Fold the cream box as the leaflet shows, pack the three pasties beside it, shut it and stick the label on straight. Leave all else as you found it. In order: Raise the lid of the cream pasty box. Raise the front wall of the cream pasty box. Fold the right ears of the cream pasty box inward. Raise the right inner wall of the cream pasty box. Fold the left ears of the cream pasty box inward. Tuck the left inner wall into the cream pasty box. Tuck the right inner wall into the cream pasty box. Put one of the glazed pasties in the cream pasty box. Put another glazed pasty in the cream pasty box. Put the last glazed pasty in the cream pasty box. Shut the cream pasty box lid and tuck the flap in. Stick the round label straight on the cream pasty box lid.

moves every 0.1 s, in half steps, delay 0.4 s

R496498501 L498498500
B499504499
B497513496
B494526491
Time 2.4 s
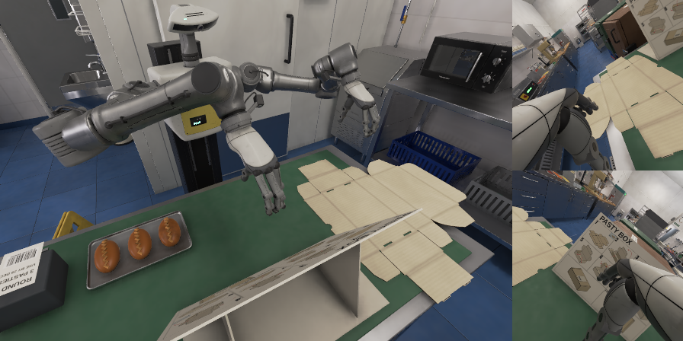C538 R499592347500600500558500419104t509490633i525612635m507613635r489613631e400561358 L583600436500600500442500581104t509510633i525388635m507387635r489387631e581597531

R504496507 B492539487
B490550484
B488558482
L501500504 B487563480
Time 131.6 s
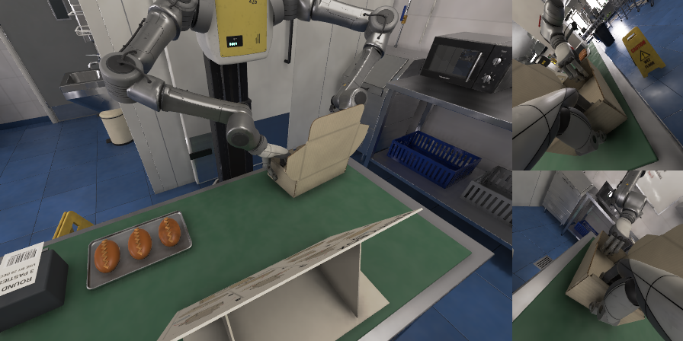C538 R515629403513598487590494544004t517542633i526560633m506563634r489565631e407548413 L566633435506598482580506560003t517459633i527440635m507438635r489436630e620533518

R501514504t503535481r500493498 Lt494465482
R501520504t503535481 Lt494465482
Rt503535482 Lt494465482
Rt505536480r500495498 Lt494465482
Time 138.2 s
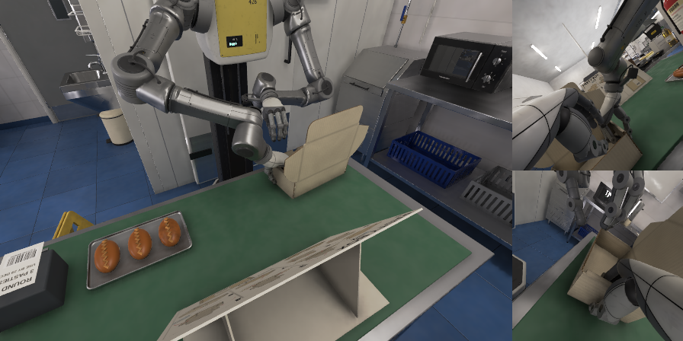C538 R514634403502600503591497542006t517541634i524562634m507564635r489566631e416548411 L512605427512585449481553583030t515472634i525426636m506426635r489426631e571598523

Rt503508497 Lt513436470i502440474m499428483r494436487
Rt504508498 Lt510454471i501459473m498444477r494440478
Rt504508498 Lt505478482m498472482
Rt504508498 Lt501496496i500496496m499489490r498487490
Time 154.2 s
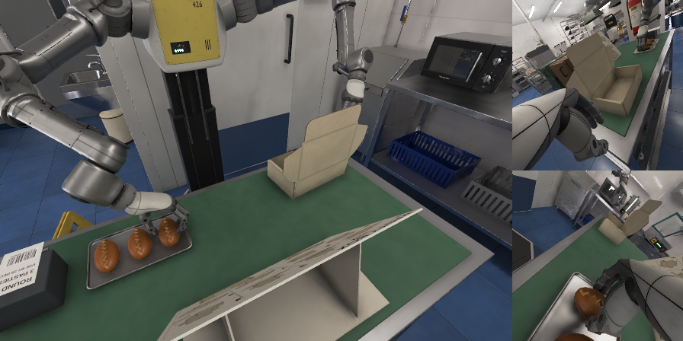C538 R434631352504600492591500541047t513519634i524580635m506583635r489577631e347542389 L582606465481598494514508599029t515472634i525427636m506427636r489426631e577496549

R533420525501498498500t500511498m500495499
R550440533t500511498
R567464543503496495500t500511498
R581484551504496493500t500511498e546508484
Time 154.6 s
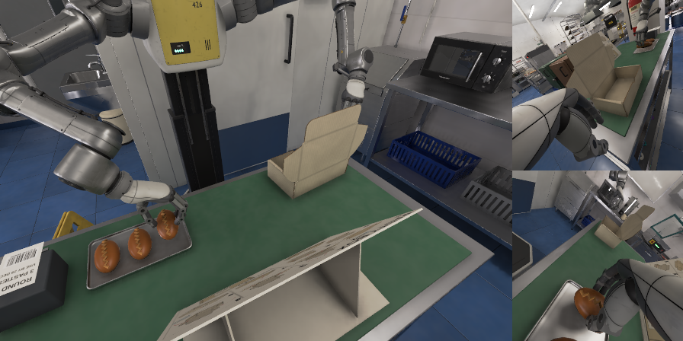C538 R435620352504600492591500540045t514520634i524580635m507582635r489576631e344534388 L582606464481598494514508599029t515472634i525427636m506427636r489426631e577496549

R589494556504496493500t500511498e554514484
R592498559504496493500t500511498e560518485
R592496561504496491500t499511498e564520486
R590498562502496491500t499511498e562526490
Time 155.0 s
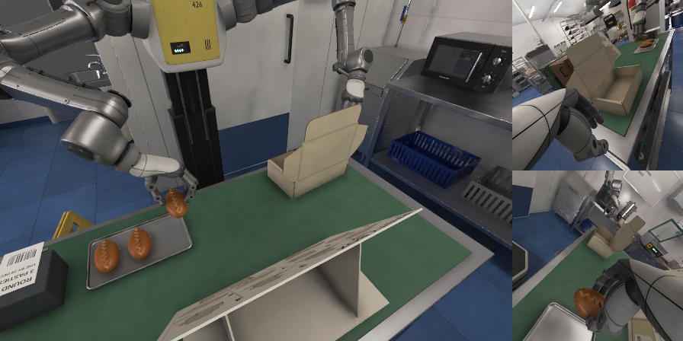C538 R445607359505600493591498542044t514520634i525580635m507582635r489576630e346529386 L582606465481598494513508599029t515472634i525427636m506427636r489426631e577496549

R592498561502496491500t499511498e568524491
R592500561504496493500t499511498
R592498559504496493500t499511498
R590498560504496491500t499511498
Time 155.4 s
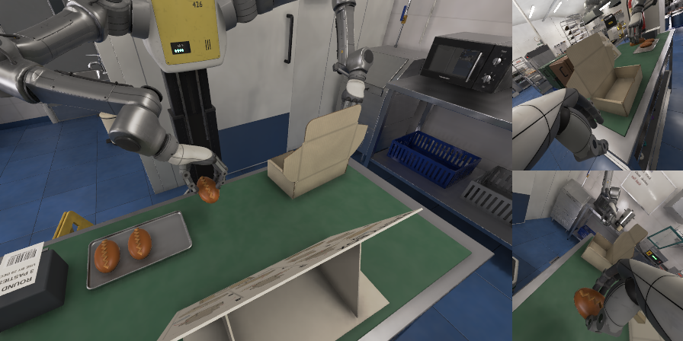C538 R464606370510599496589492544044t514520634i525579635m507582635r489576630e357532383 L582606465481598494514508599029t515472634i525427636m506427636r489426631e577496549

R590498560502496491500t499511498
R592498559502496491500t499511498e580522506
R592498559502496491500t499511498e585520509
R592498559502498491500t499511498e584522514
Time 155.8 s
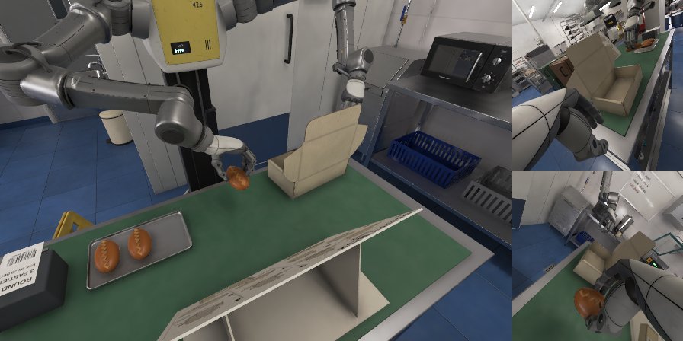C538 R484607383515599499588487546044t514520634i525579635m507582635r489576630e372537382 L582606465481598494513508599029t515472634i525427636m506427636r489426631e577496549

R590500560504498491500t499511498e583526518
R592496559504496491500t499511498
R589498558502496491500t499511498
R590498560502496491500t499511498
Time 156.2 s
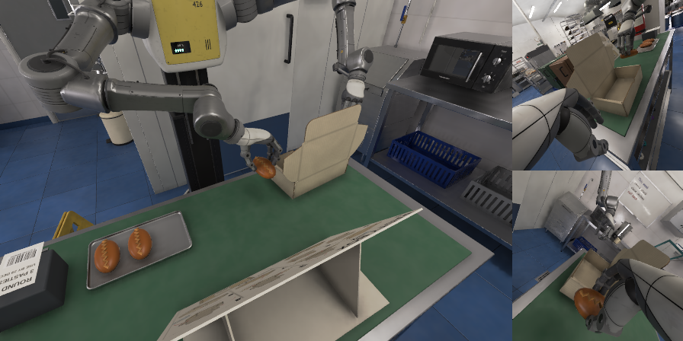C538 R503607394520598502585482549045t514520634i525579635m507582635r489576630e388541383 L582606465481598494514508599029t515472634i525427636m506427636r489426631e577496549

R590498560502498491500t499511498
R592496559504498491500t499511498
R589500556504496491500t499511498e590512547
R584504553502496493500t499511498
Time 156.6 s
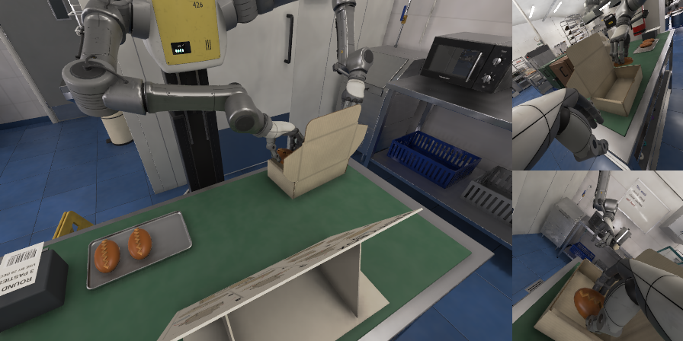C538 R523607406524597505583476550045t514520634i525579635m507582635r489576630e405546387 L582606465481598494513508599029t515472634i525427636m506427636r489426631e577496549

R569518542500498494500t499511498
R546536527t499511498
R523554511501500496500t499511498
R508566500t499511498
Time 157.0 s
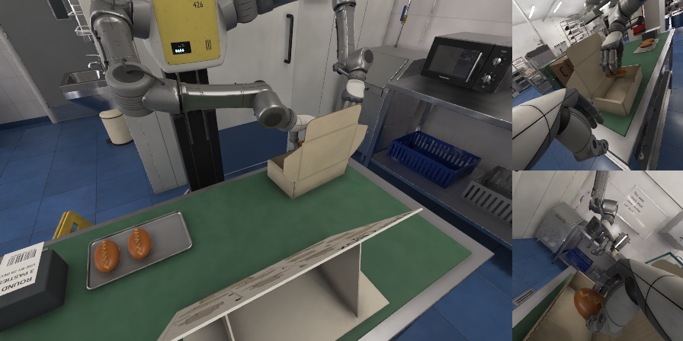C538 R542607419529595509580471552045t514520634i525579635m507581635r489576630e422549395 L582606465481598494513508599029t515472634i525427636m506427636r489426631e577496549

R501566496t499511498
R499556496t499511498
R498546499t499511498
R498540499t498511498
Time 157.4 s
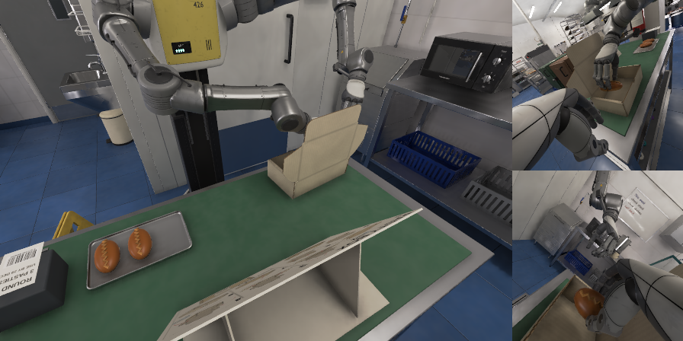C538 R554614425531594511579468553045t514520634i525579635m507581635r489576630e433554405 L582606465481598494514508599029t515472634i525427636m506427636r489426631e577496549

R498528499t498511498
R496512499t498511498
Rt498510499
Rt498509499i499492499m500494499
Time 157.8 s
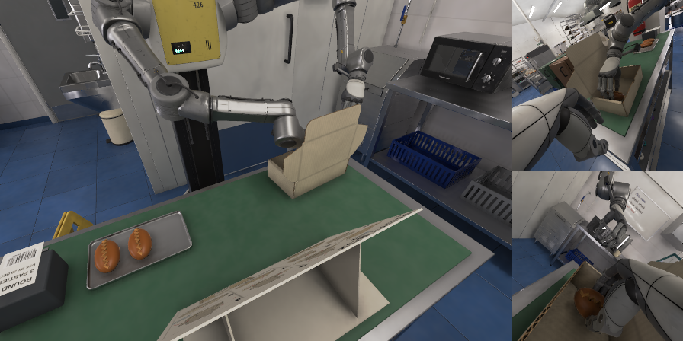C538 R554627424532594511579467552045t514520634i525579635m507581635r489576630e436562412 L582606465481598494514508599029t515472634i525427636m506427636r489426631e577496549

R498498500t498509499r500499500
Rt498509499
R496498501t498510499
Rt498511498
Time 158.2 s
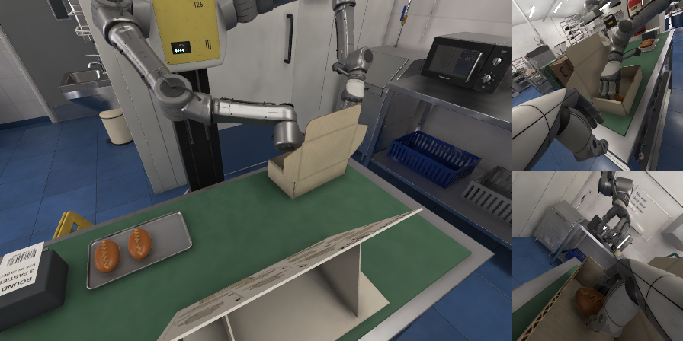C538 R555630424532594510579467552044t514521633i525580635m507583635r489577631e438563414 L582606465481598494514508599029t515472634i525427636m506427636r489426631e577496549

Rt498511498
R496496501t498511498
Rt498511498
Rt498511498
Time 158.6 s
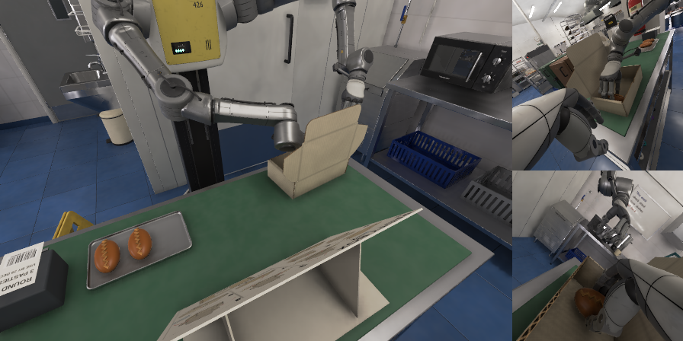C538 R555630424532594510579468552045t514520634i525580635m507582635r489576631e438563414 L582606465481598494514508599029t515472634i525427636m506427636r489426631e577496549

Rt498511498
Rt498511498
Rt498511498
Rt498511498
Rt498511498
Rt498508499i500495499m500496499
Rt499503500i500498500m500499500
Rt500499500i500501500m500501500
Rr500501500
Rt500499500i500501500m500501500r500502500
Ri500501500m500501500r500502500
Rt500497500i500503500m500503500r500504500
Rt499496500i500504500m500504500
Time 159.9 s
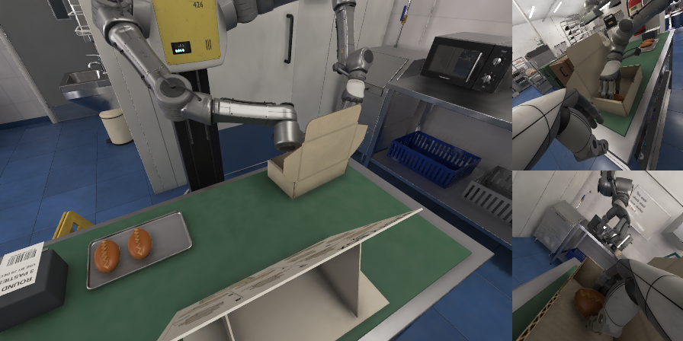C538 R555629424532594510579468552048t513519634i525581635m507583635r489576631e437563414 L582606465481598494514508599029t515472634i525427636m506427636r489426631e577496549

Rt500497500i500504500m500502500r500505500
Rt500499500r500506500
hold
hold
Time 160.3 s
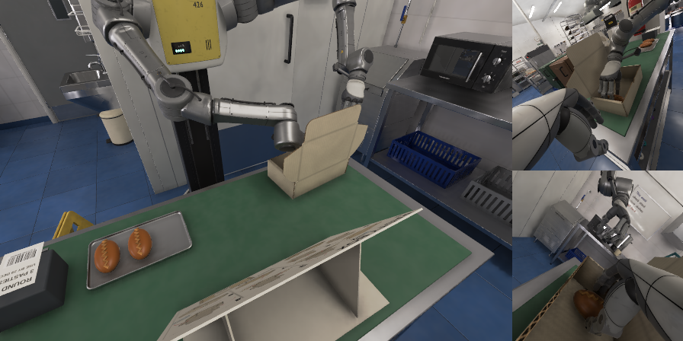C538 R555630424532594511579468552052t513517634i525583635m507586635r489580631e437563414 L582606465481598494514508599029t515472634i525427636m506427636r489426631e577496549

hold
Rm499500500r500501501
hold
R495494503
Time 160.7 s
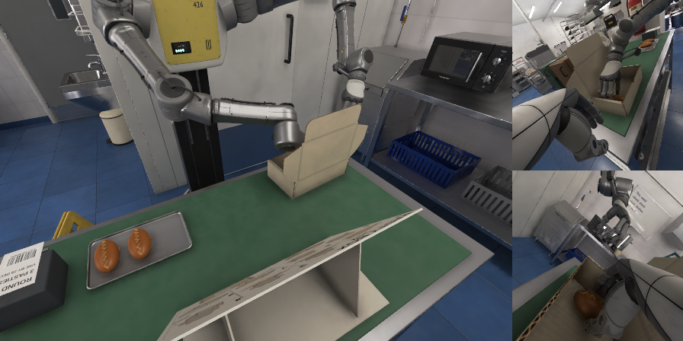C538 R555629424532594511579468552056t513515634i525586635m507587635r489586631e437563414 L582606465481598494514508599029t515472634i525427636m506427636r489426631e577496549

hold
R496496501
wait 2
R492464502t499497500i500504500m500503500r500503500
R488432501t499496500m500504500r500504500
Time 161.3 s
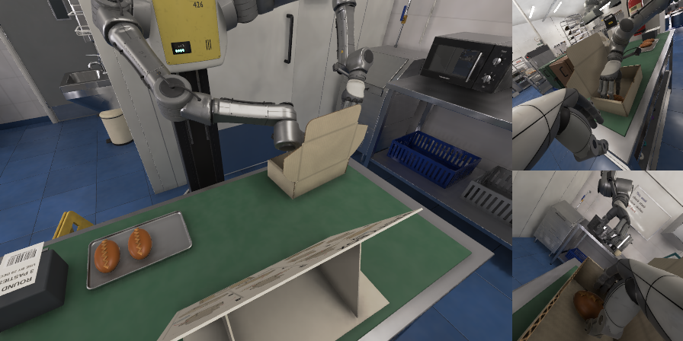C538 R555629424532594510579468552056t513515634i525586635m506587635r489587632e437563414 L582606465481598494514508599029t515472634i525427636m506427636r489426631e577496549

R483412498498500500500i500504500
R478416495498500500500
R463430485497500503500e469456452
R445452471496500507500e461460452
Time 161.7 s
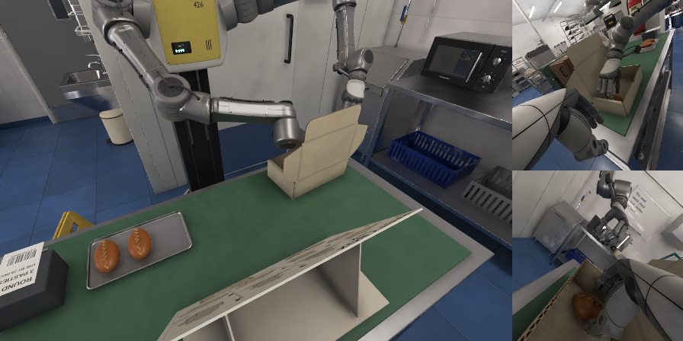C538 R554625424532594510579468552059t513513634i525589635m506589635r489589632e436562412 L582606465481598494514508599029t515472634i525427636m506427636r489426631e577496549

R423474456495502512500e444468450
R408488447493502514500e434472453
R401494443491502515500
R400496441491500515500
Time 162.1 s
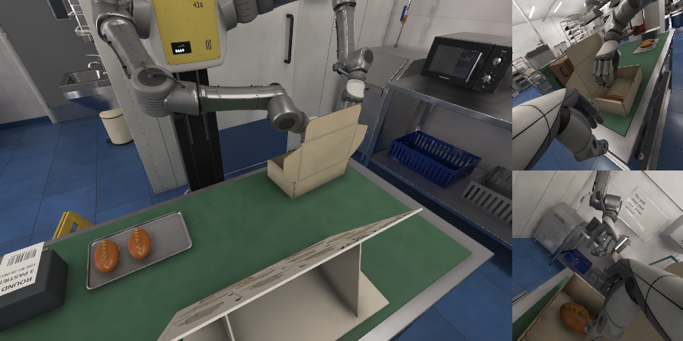C538 R549610421531595508579470553064t512511634i525591635m506591635r489591632e430553402 L582606465481598494514508599029t515472634i525427636m506427636r489426631e577496549

R401496443493500514500
R401496443494500516500
R403496442492502517500e437466473
R402498440492502517500e438464477
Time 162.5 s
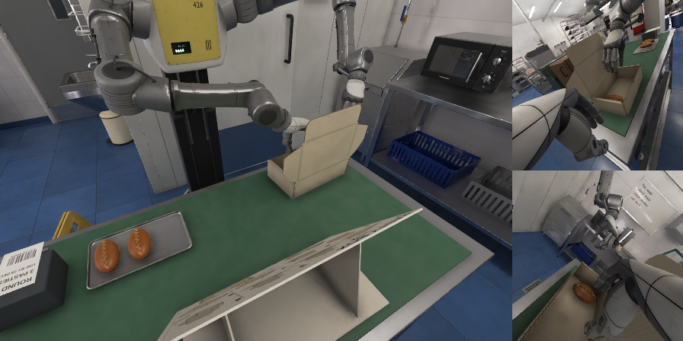C538 R531607410522598502582480553064t512511634i525591635m506591635r489591632e416547391 L582606465481598494514508599029t515472634i525427636m506427636r489426631e577496549

R400498441493502514500e433468480
R398500441495502512500
R398504441496504507500
R398506441497504505500
